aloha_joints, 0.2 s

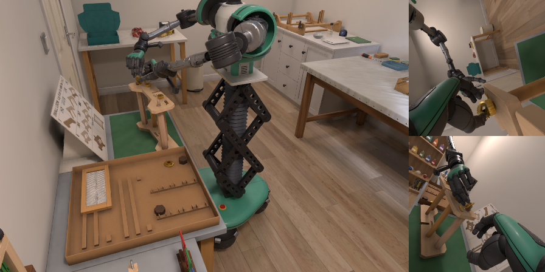R joints 41 74 -56 111 126 -32 -60, 447 -166 229, 19 40 -90, 43 79 44, 34, tips 15 22 124, 24 71 125, 7 71 126, -10 41 66, -22 39 60. L joints 97 50 -119 119 48 6 -40, 436 -27 264, 75 -51 -43, 55 84 -4, 30, tips 15 -24 124, 23 -70 125, 6 -69 125, -10 -40 66, -21 -39 60. Torso joints 364. Base. Camera 565 1252 750, -27 -80 -54, -95 32 0
[1.698, 0.868, -2.085, 2.080, 0.833, 0.097, -0.702, 0.31, 0.015, -0.024, 0.124, 0.023, -0.070, 0.125, 0.006, -0.069, 0.125, -0.010, -0.040, 0.066, -0.021, -0.039, 0.060, 0.719, 1.286, -0.977, 1.939, 2.197, -0.554, -1.054, 0.35, 0.015, 0.022, 0.124, 0.024, 0.071, 0.125, 0.007, 0.071, 0.126, -0.010, 0.041, 0.066, -0.022, 0.039, 0.060, 0.364, 0.000, 0.000, 0.000]

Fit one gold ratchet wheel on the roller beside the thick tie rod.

[1.832, 0.797, -2.242, 2.029, 0.876, 0.233, -0.701, 0.31, 0.015, -0.025, 0.124, 0.023, -0.070, 0.125, 0.006, -0.069, 0.124, -0.010, -0.040, 0.066, -0.021, -0.038, 0.060, 0.720, 1.287, -0.977, 1.941, 2.196, -0.554, -1.052, 0.36, 0.015, 0.022, 0.124, 0.024, 0.071, 0.125, 0.006, 0.071, 0.125, -0.010, 0.041, 0.066, -0.021, 0.039, 0.060, 0.364, 0.000, 0.000, 0.000]
